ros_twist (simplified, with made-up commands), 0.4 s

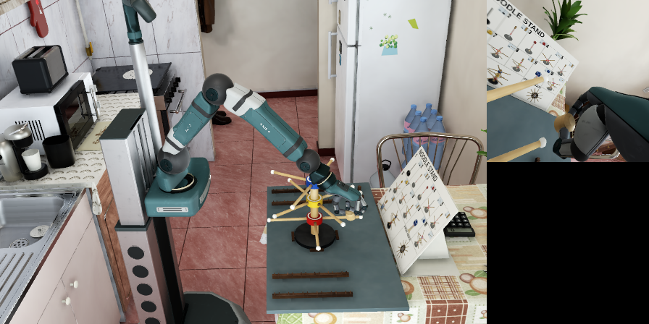R 662 -157 225, 10 -3 -99, 96 -28 10, 14, tips 18 26 107, 17 66 108, 6 45 63. Base. Camera 531 -1475 1192, -13 86 -50, 99 11 -8

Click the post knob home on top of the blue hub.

twist: {linear: {x: -0.151, y: 0.185, z: 0.130}, angular: {x: -0.22, y: 0.17, z: 0.58}}
gripper: {position: 0.000}
thumb: {thumb_x: 0.000, thumb_y: 0.000, thumb_z: 0.000}
index: {index_x: 0.000, index_y: 0.000, index_z: 0.000}
middle: {middle_x: 0.000, middle_y: 0.000, middle_z: 0.000}
cmd_vel: {linear: {x: 0.000, y: 0.000}, angular: {z: 0.000}}
